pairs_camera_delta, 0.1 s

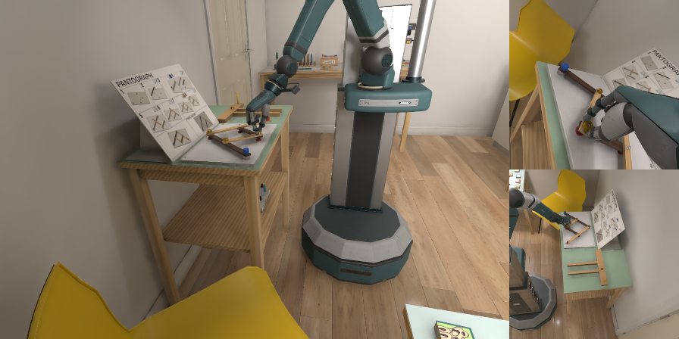R 13 -143 983, 1 90 44, -93 17 -33, 0, tips 5 37 124, 26 55 126, 7 44 71. Base. Camera 1174, -7 -89 -46

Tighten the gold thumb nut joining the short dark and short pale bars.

position x=+0 y=+0 z=+0 thumb thumb_x=+8 thumb_y=+5 thumb_z=-1 index index_x=-4 index_y=-6 index_z=-2 middle middle_x=+0 middle_y=+0 middle_z=+0 | base forward=+0 left=+0 turn_left=+0.0
